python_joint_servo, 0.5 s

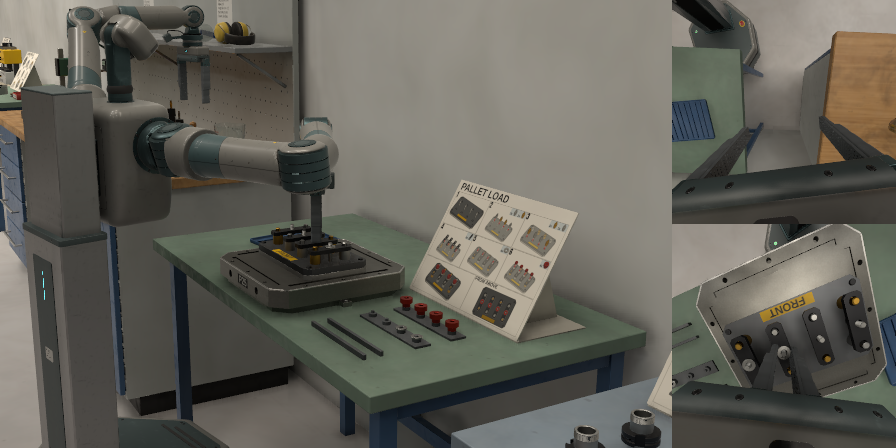R joints 106 86 -99 140 -84 94 -86, 354 -413 136, 0 0 -100, 65 76 0, 22. L joints -22 132 29 88 128 -91 18, 540 467 394, 0 0 -100, 0 100 0, 128. Torso joints 625. Base. Camera -980 -2135 703, 61 75 -24, 78 -63 0
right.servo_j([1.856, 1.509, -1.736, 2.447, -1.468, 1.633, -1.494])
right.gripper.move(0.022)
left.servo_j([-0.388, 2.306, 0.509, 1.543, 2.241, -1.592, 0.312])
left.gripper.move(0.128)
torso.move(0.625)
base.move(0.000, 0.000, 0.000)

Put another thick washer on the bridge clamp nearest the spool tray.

right.servo_j([1.868, 1.505, -1.723, 2.445, -1.446, 1.648, -1.490])
right.gripper.move(0.033)
